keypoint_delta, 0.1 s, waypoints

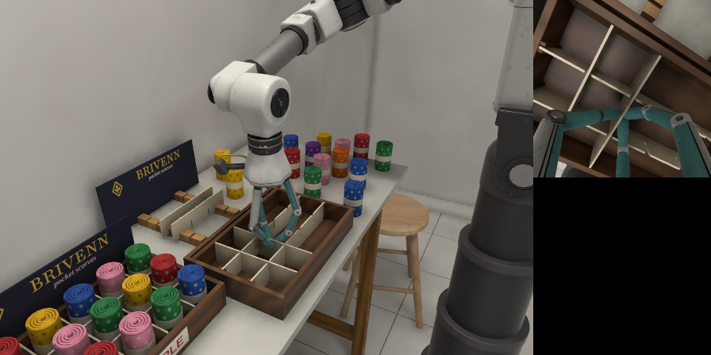R -1 486 670, 4 100 4, 52 -6 85, 2, tips 0 -8 198, 5 4 199, -5 4 199. Base. Camera 531, -1 46 89, 100 2 0

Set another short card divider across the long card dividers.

R500501500503500504498501497t500501500i500499499m500499500 B500500500
